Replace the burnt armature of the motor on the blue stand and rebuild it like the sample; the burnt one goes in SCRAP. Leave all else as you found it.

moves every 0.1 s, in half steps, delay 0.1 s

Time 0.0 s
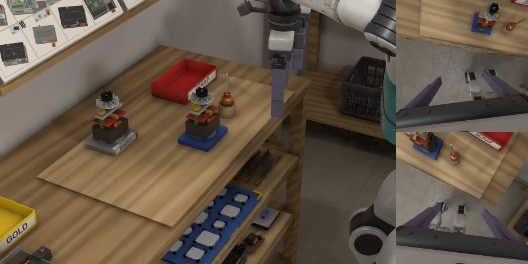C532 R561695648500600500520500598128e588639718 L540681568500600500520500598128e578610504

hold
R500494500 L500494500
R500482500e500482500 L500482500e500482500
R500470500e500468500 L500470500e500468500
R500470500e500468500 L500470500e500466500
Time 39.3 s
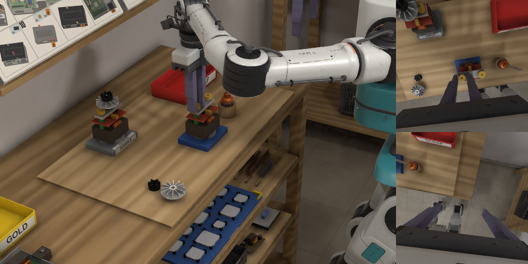C532 R569688684500600500546500589128e619635739 L492708607500600500569500572026e518646537

L500500500500608500500
L500500500500610500500e499498503
L500500500500610500500
L500498500500608500500
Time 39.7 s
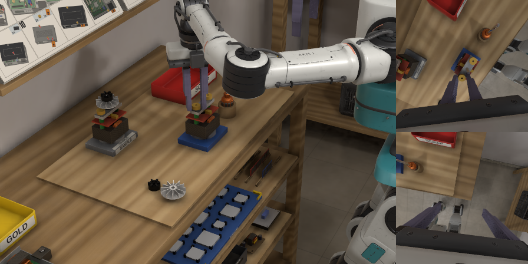C532 R569688684500600500546500589128e619635739 L492708607500600500600500497026e518647537

L500500500500608500500
L500500500500610500500e500498500
L500500500500610500500
L498500501501608502500
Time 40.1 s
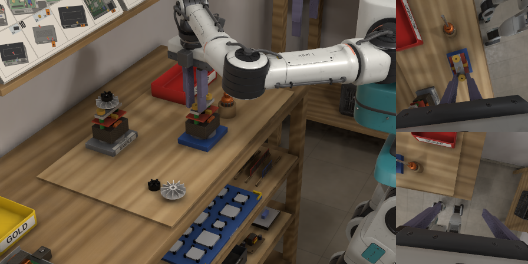C532 R569688684500600500546500589128e619635739 L492708607501600500565499424026e518647537

L500502500501608502500
L500500500500608500500e500500500
L500500500500610500500
L500500500500610500500
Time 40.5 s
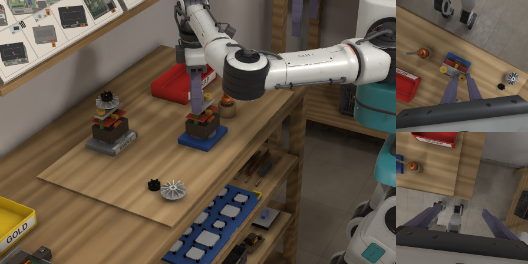C532 R569688684500600500546500589128e619635739 L492708607500600500487500401026e518648537

L500500500500608500500e499500503
L500500500500600500500
L500500500500562500500
L500500500500522500500
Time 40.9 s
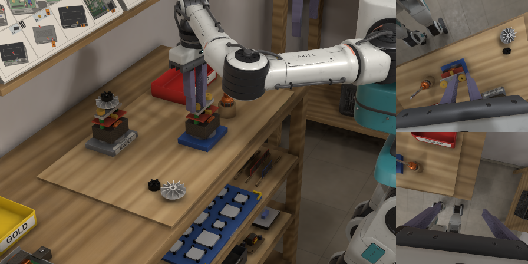C532 R569688684500600500546500589128e619635739 L492708607500600500422500437026e518648537

hold
L500500500500500500485
hold
hold
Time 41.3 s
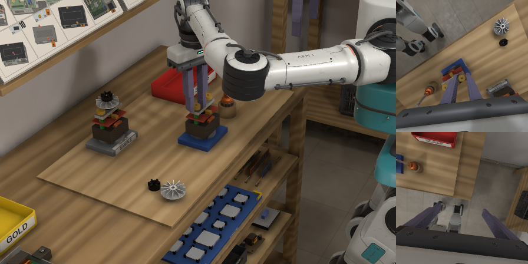C532 R569688684500600500546500589128e619635739 L492708607500600500420500441020e518649537

hold
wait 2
L500500500500454500500
L500500500500406500500e500496500
L500500500500392500500
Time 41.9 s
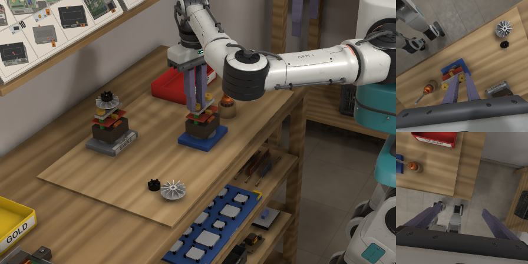C532 R569688684500600500546500589128e619635739 L492708607500600500437500423020e518648537

L500500500500392500500
L500500500500392500500e502494496
L500500500500390500500
L500500500500390500500
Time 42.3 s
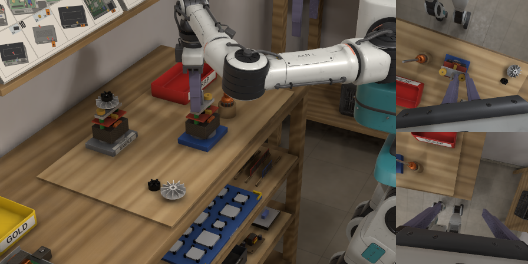C532 R570688684500600500546500589128e619635739 L492708607500600500514500401020e518647537

L500500500500392500500
L500500500500392500500e500494500
L500500500500390500500
L500500500500390500500
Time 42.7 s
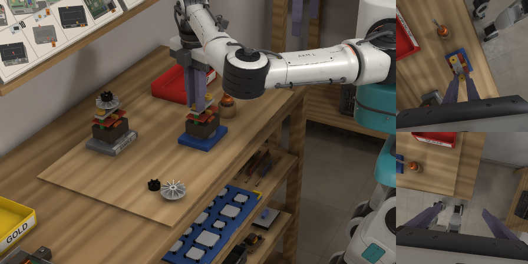C532 R569688684500600500546500589128e619635739 L492708607500600500583500444020e518647537

L500500500500392500500e499496503
L500500500500392500500
L500500500500390500500
L500500500500390500500e499496503
